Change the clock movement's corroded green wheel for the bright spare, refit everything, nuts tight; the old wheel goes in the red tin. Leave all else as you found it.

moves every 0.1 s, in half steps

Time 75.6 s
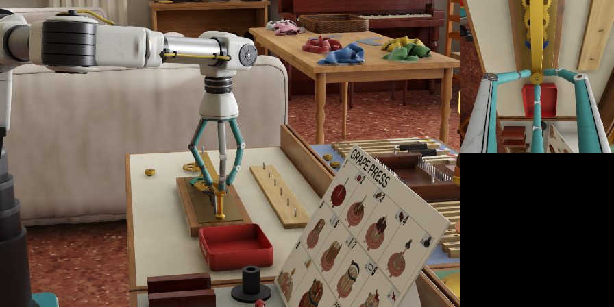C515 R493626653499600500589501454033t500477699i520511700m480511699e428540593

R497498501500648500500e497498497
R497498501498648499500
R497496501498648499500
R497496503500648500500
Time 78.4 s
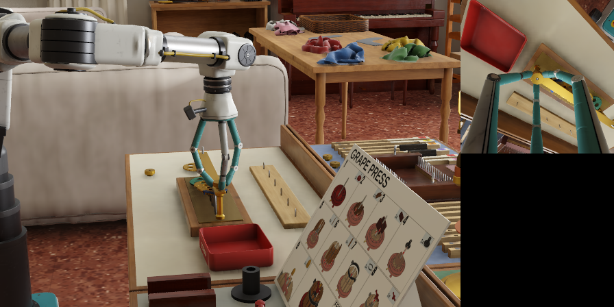C515 R493626653500600500467500594022t500482699i514510699m484507699e428539593

R497496501500354500500i492492497m511498497
R497496503500352500500i492491497m512499497
R497496503500350500500
R497496501501348498500e499500497
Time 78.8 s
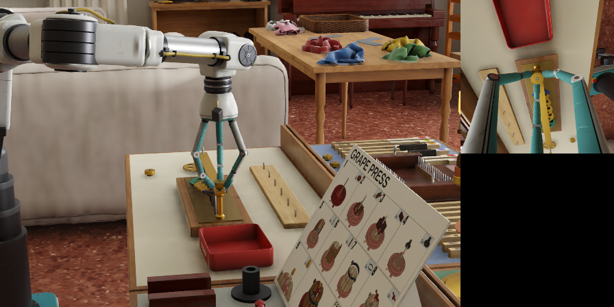C515 R493626653500600500409499542022t500482699i515509700m485508699e428540593

R497496501501348498500
R497496501501348498500
R497496501501350498500
R497496501500350500500
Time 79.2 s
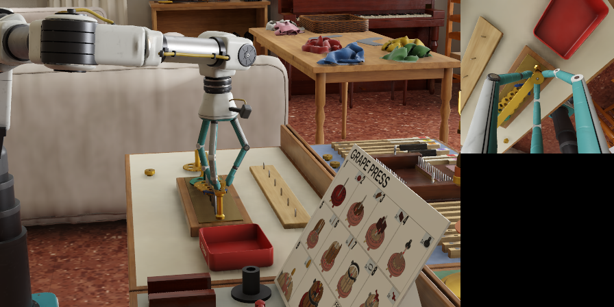C515 R493626653500600501407500463022t500482699i515509700m485508699e428540593

R497496501500350500500e502502501
R497496501500348500500i491491496m511499497
R497496501501348498500
R499496502501348498500e502502501
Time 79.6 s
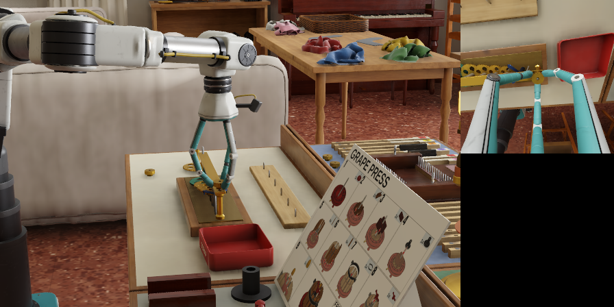C515 R493626653500600500464500407022t500482699i517508700m486509699e428540593

R500496500501350498500i489491496
R500496500500350500500t500508497i487491495m511495496
R500496500500350500500t500509497i485491494m513494495e502500501
R497496501500350500500t500509497i484494495m513491495
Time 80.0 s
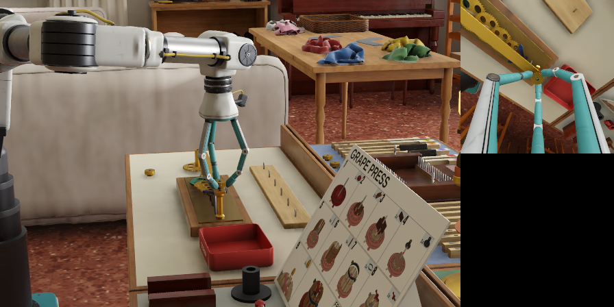C515 R493626653499600500542500409022t500483698i516506699m487511699e428540593

R497496501500348500500
R497496501500356500500i485495495m512491495
R497496501500394500500i484495495
R497496501500438500500e502496501
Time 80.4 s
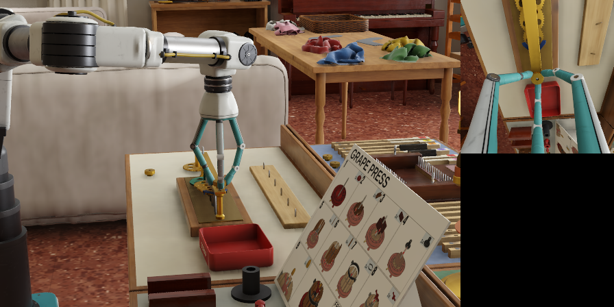C515 R493625653499600500591500458021t500483698i516506699m486510699e428541593

hold
Rt500506499i489498497m509493497
hold
Ri489498497m509492496
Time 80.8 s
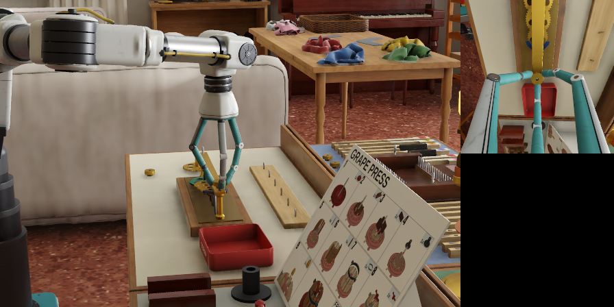C515 R493625653499600500594500465022t500482699i515507699m485509699e428540593

hold
R497494501
R497492501
R497488501
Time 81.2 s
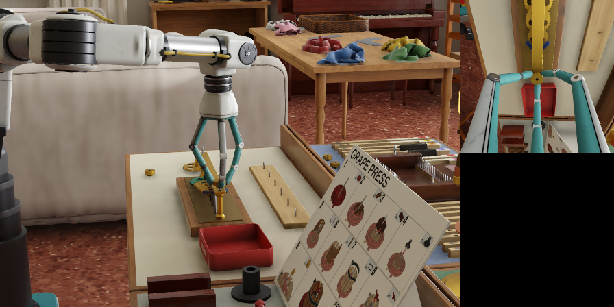C515 R493625653499600500594500465022t500482699i515508699m484509699e428540593

R497488501
hold
hold
hold
hold
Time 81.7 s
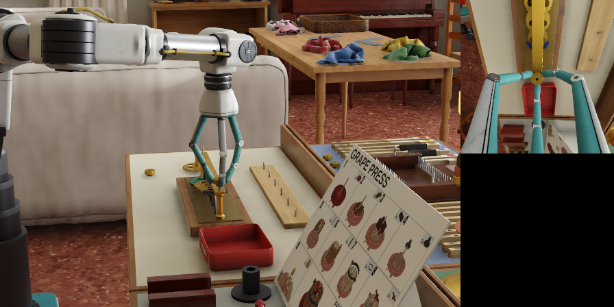C515 R493624653499600500594501465022t500482699i515508699m484509699e428540593

R497486501
R497476501
R497464501
R497458503t500507498m512493496
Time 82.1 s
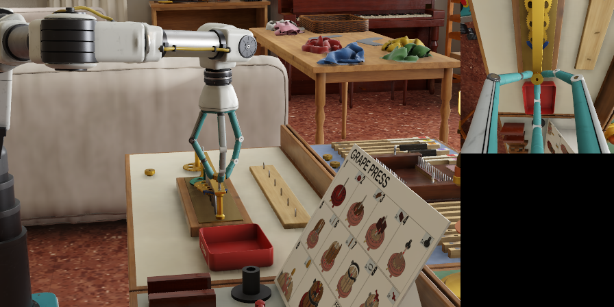C515 R493621653500600500594500465022t500482699i514508699m484509699e428539593

R491456512t500508497i489496496m514492495
R484458524500498500500t500509497i487496496m515492494
R469474548500496500500t500509497i486495496m516491494
R453494572500494500500m515491494
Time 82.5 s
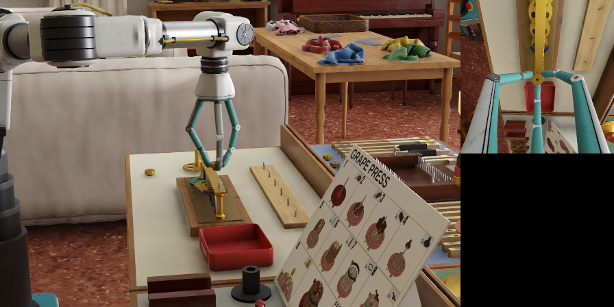C515 R490616657500600500594500466022t500483698i514508699m484509699e428538593

R437512596500492500500
R429522612500490500500e538486530
R421526620500488500500t500505499i491497497m510493496
R420528623500488500500
